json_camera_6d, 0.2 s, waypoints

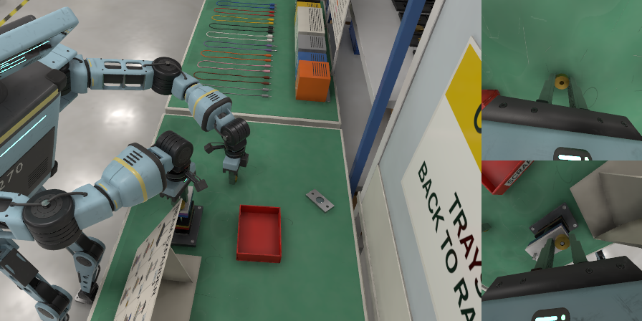R -169 119 1121, -3 71 70, -42 63 -66, 29. L -25 59 1387, -4 71 70, 26 -67 69, 25. Base. Camera 1041, 4 -71 -71
{"right": {"position": [-0.169, 0.119, 1.121], "rotation": [0.908, 0.315, -0.276, -0.417, 0.629, -0.656], "gripper": 0.029}, "left": {"position": [-0.025, 0.059, 1.387], "rotation": [-0.964, -0.211, 0.159, 0.262, -0.673, 0.692], "gripper": 0.025}, "base": [0.000, 0.000, 0.000]}

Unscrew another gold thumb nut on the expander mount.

{"right": {"position": [-0.169, 0.119, 1.122], "rotation": [0.908, 0.315, -0.275, -0.417, 0.630, -0.655], "gripper": 0.014}, "left": {"position": [-0.025, 0.060, 1.388], "rotation": [-0.965, -0.211, 0.157, 0.260, -0.672, 0.694], "gripper": 0.021}, "base": [0.000, 0.000, 0.000]}
